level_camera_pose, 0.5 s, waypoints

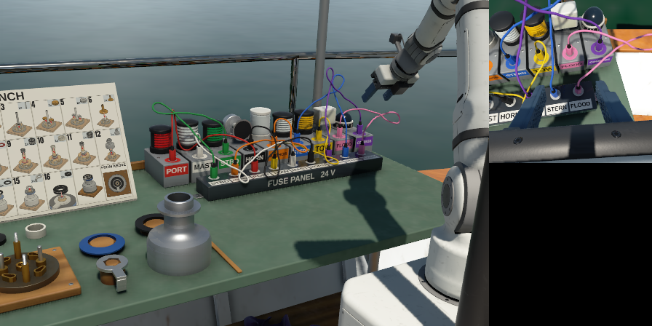R 374 353 1562, -29 71 64, 91 1 41, 60. Camera 1429, 1 34 94, 100 -3 0
R593588641471571564591501541060

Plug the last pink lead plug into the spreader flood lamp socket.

R603577623472571565592500540060
